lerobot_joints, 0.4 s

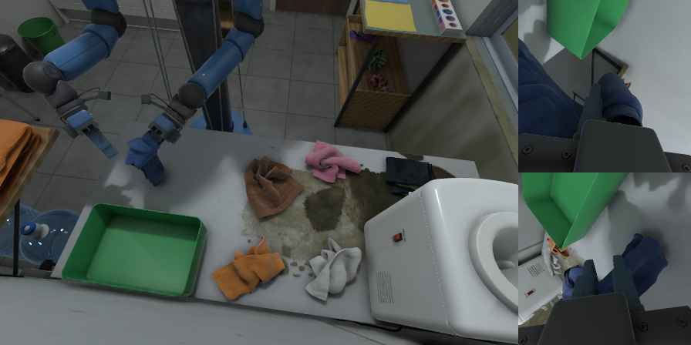R joints -1 0 106 32 -78 40, 522 -93 949, 41 53 -74, -46 -58 -67, 22. L joints -23 -12 99 27 -14 85, 519 1 950, 83 -48 -27, 41 21 89, 11. Torso joints 765. Base. Camera 824 367 1540, -45 -5 -89, -14 99 2
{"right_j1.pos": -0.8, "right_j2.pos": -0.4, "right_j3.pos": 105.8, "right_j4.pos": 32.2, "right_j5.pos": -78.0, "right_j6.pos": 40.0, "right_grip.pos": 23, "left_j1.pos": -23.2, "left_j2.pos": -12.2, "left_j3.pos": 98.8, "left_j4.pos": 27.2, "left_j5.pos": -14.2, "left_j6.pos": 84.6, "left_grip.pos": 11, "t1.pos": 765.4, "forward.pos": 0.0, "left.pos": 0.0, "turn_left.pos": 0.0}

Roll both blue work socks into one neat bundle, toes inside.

{"right_j1.pos": -0.8, "right_j2.pos": -0.4, "right_j3.pos": 105.8, "right_j4.pos": 32.2, "right_j5.pos": -78.0, "right_j6.pos": 40.0, "right_grip.pos": 23, "left_j1.pos": -22.4, "left_j2.pos": -12.0, "left_j3.pos": 96.7, "left_j4.pos": 39.6, "left_j5.pos": -13.1, "left_j6.pos": 89.7, "left_grip.pos": 6, "t1.pos": 765.4, "forward.pos": -0.1, "left.pos": 0.2, "turn_left.pos": 0.0}
